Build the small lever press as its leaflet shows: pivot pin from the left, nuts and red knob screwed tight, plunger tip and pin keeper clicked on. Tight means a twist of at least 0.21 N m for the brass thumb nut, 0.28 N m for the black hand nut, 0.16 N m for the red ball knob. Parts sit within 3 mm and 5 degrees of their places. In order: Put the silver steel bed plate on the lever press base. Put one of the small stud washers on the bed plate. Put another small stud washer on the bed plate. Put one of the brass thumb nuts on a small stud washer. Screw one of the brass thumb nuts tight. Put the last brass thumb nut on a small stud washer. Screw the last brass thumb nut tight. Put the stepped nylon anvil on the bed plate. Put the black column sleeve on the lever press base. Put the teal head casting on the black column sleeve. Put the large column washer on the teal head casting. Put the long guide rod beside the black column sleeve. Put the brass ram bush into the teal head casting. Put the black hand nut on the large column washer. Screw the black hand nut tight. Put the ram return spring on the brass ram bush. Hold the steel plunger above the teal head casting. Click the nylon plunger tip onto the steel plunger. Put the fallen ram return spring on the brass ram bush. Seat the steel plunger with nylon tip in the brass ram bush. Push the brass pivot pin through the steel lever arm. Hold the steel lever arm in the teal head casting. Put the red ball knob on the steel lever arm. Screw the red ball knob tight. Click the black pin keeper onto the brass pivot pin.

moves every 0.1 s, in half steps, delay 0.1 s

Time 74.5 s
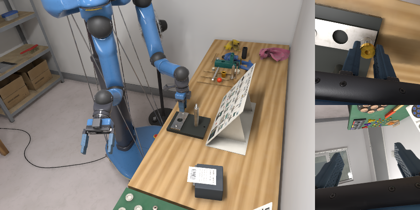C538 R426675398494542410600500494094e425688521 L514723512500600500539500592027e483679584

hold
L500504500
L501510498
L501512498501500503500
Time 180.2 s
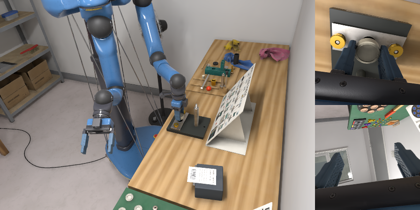C538 R426675398494542410600500494094e425688521 L509725499500600501540500592043e483674574

L499514502502502501500
L499516502
L499514502
L501512503
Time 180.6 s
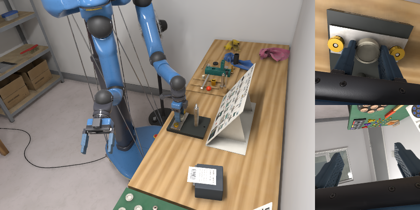C538 R426675398494542410600500494094e425688521 L509728499499600501541499591043e483674574

L500510500
L500508500
hold
hold
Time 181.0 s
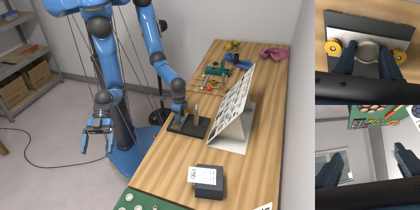C538 R426675398494542410600500494094e425688521 L509730499499600501541499591043e483674574

L500502500499500502510
hold
L500502500500500500500
hold
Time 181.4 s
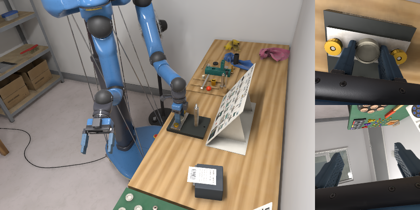C538 R426675398494542410600500494094e425688521 L509730499499600501541500591048e484674574

L500498500
L500488500
L500476500
L500462500
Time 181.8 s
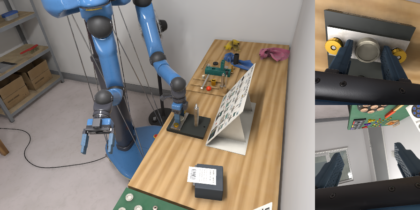C538 R426675398494542410600500494094e425688521 L509729499499600501541500591053e483674574

L500454500
L498460499501500498500
L498474499
L500486500
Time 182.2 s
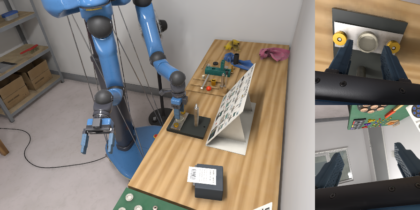C538 R426675398494542410600500494094e425688521 L509720499500600501541499591053e484674574

L500496500502500501500
hold
hold
R500498500 L500498500
R500490500e500490500 L500488500e499492502
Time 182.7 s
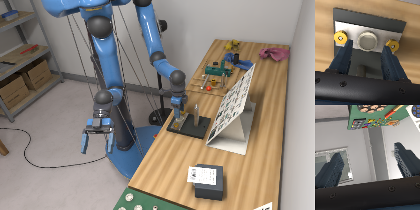C538 R426675398494542410600500494094e425688521 L509719499499600502541499591053e484673573

R500474500e500474500 L499474502e499474502
R499458502e500460500 L499460502e499462502
R499450502e500458496 L499450502e500458500
R500450500e501460494 L500450500e501460498
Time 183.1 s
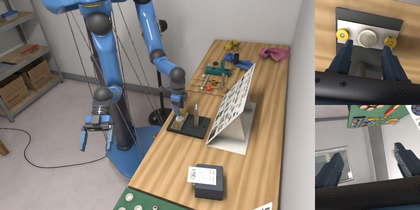C538 R426669398494542410600500494094e425683521 L509714499499600502541499591053e484668573

R500456500e500460496 L500456500e500460500
R500460500e499460502 L500462500e500460500
R500472500e499460506 L500472500e499460502
R500488500e498474508 L500486500e499476502
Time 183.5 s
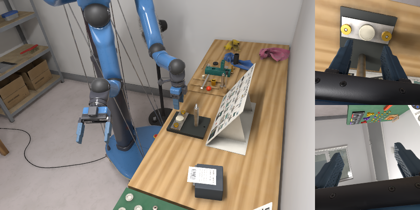C538 R426659398494542410600500494094e425674520 L509704499499600502541499591053e484659573

hold
hold
R500498500
hold
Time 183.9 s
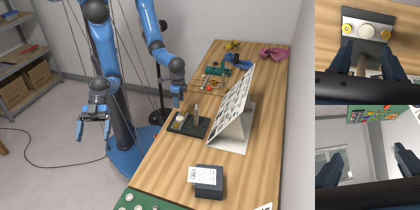C538 R426658398494542410600500494094e425671521 L509702499499600502541499591053e484656573

L503498504500500500497
L511494514499496497500
L524488529500494496500
L542480551499490493500
